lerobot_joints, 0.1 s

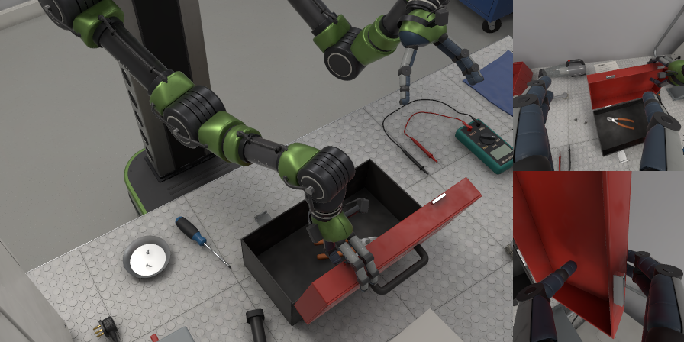R joints -17 62 49 -1 -107 13, 838 -8 281, 69 6 -72, 72 5 69, 63, tips 0 -40 145, 12 40 146, -12 40 147. L joints 23 46 112 71 -112 88, 673 292 481, 80 -17 -57, -23 -97 -4, 126, tips 0 75 145, 12 -74 147, -12 -74 147. Torso joints 426. Camera 1177 -381 1251, -54 28 -80, 51 86 -4
{"right_j1.pos": -17.3, "right_j2.pos": 62.0, "right_j3.pos": 49.3, "right_j4.pos": -0.7, "right_j5.pos": -107.2, "right_j6.pos": 12.7, "right_grip.pos": 50, "right_thumb_x.pos": 0.0, "right_thumb_y.pos": -40.5, "right_thumb_z.pos": 145.2, "right_index_x.pos": 11.5, "right_index_y.pos": 39.7, "right_index_z.pos": 146.4, "right_middle_x.pos": -11.5, "right_middle_y.pos": 39.7, "right_middle_z.pos": 146.8, "left_j1.pos": 22.5, "left_j2.pos": 45.5, "left_j3.pos": 111.9, "left_j4.pos": 70.5, "left_j5.pos": -111.7, "left_j6.pos": 88.2, "left_grip.pos": 100, "left_thumb_x.pos": 0.0, "left_thumb_y.pos": 75.2, "left_thumb_z.pos": 145.4, "left_index_x.pos": 11.5, "left_index_y.pos": -74.1, "left_index_z.pos": 146.5, "left_middle_x.pos": -11.5, "left_middle_y.pos": -74.1, "left_middle_z.pos": 146.5, "t1.pos": 425.8}

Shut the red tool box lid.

{"right_j1.pos": -19.0, "right_j2.pos": 49.0, "right_j3.pos": 75.2, "right_j4.pos": -2.9, "right_j5.pos": -113.1, "right_j6.pos": 13.2, "right_grip.pos": 38, "right_thumb_x.pos": 0.0, "right_thumb_y.pos": -29.4, "right_thumb_z.pos": 144.2, "right_index_x.pos": 11.5, "right_index_y.pos": 31.7, "right_index_z.pos": 145.4, "right_middle_x.pos": -11.5, "right_middle_y.pos": 31.7, "right_middle_z.pos": 145.8, "left_j1.pos": 22.6, "left_j2.pos": 45.5, "left_j3.pos": 112.0, "left_j4.pos": 70.6, "left_j5.pos": -111.7, "left_j6.pos": 88.3, "left_grip.pos": 100, "left_thumb_x.pos": 0.0, "left_thumb_y.pos": 75.2, "left_thumb_z.pos": 145.4, "left_index_x.pos": 11.5, "left_index_y.pos": -74.1, "left_index_z.pos": 146.5, "left_middle_x.pos": -11.5, "left_middle_y.pos": -74.1, "left_middle_z.pos": 146.5, "t1.pos": 425.8}
